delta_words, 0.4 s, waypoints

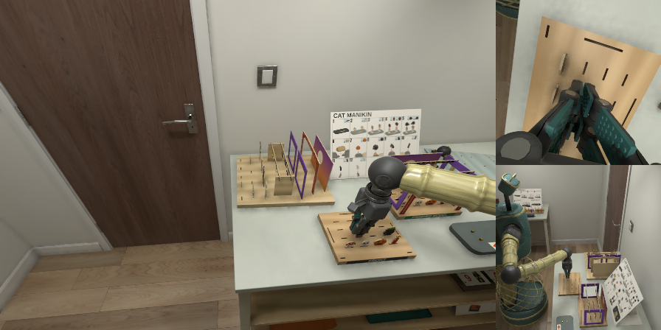R 362 598 437, 1 100 0, -9 0 100, 2. Base. Camera 674, 0 61 79, 100 0 0

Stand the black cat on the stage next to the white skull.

R down 10 near 1 tipaway 0 close 2 B500500500
